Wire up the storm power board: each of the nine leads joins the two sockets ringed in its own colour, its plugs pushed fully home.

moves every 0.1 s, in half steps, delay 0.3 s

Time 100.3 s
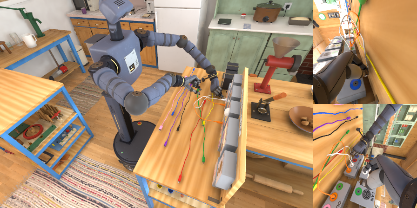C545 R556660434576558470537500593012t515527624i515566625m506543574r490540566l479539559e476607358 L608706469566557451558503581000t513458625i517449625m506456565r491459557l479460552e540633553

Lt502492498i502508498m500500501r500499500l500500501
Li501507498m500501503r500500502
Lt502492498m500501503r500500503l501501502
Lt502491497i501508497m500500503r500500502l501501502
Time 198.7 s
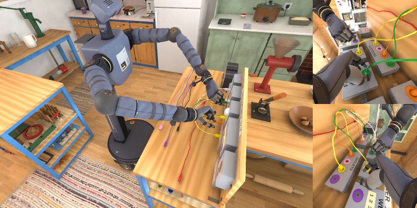C545 R564665375576557470537500593012t515528624i515565625m506544574r490540566l479539560e450601354 L586666415578553468538500593012t515472625i515434626m507456574r490460566l478461560e524606515

L501498504500506500500
Lt500494500i501508500
Lt500495500i501508500
Lt500495499i501503499
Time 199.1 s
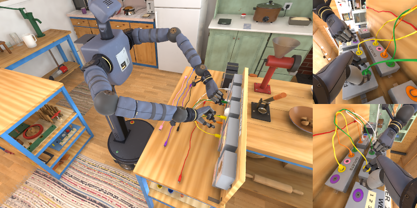C545 R564665375576557470537500593012t515528624i515565625m506544574r490540566l479539560e450601354 L586666415578553467539500592010t515471625i515436626m507456574r490460566l478461560e524606516

Lt500494498i501508497m500500499
Lt501487495i502514494m500500497r500500497l501500498
Lt501482493i503520492
Lt502483494i503518493m500500497r500500497l501500497
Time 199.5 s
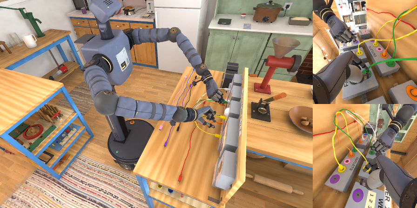C545 R564665375576557470537500593012t515528624i515565625m506544574r490540566l479539560e450601354 L586666415577553466541500591003t515467625i516442627m506456574r490460566l478461560e524606516

Lm500500497r500500497
Lm500500497l501500497
Lm500500497r500500497
Lt503479492i504522490m500500497l500500498
